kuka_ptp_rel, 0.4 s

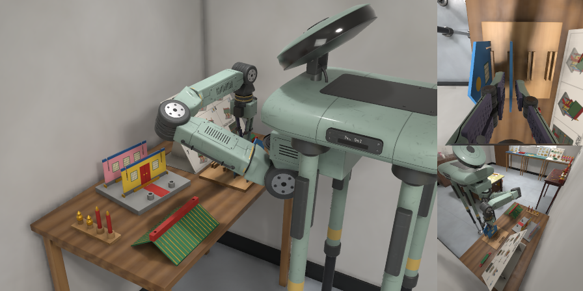R joints -25 110 71 120 63 96 -12, 517 -243 155, 0 0 -100, 100 5 0, 16. Torso joints 578. Base. Camera -272 1043 893, 51 -73 -45, -82 -57 -1

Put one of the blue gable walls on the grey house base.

PTP_REL {A1 -0.03, A2 -0.80, A3 1.51, A4 1.16, A5 1.40, A6 -1.22, A7 -0.39}
